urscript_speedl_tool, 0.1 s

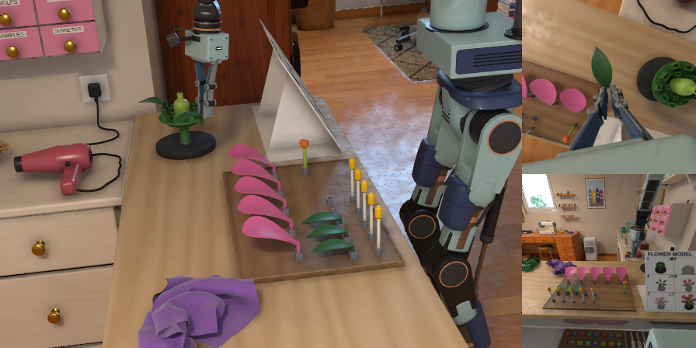R -170 583 1620, -11 99 -8, -63 -1 77, 8. Base. Camera 1527, -3 42 90, 100 7 0

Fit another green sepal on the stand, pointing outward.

speedl(in_tool([-0.009, 0.275, -0.029, 0.05, 0.01, -0.23]), a=5)
rq_move(255)
set_base([0.000, 0.000, 0.00])
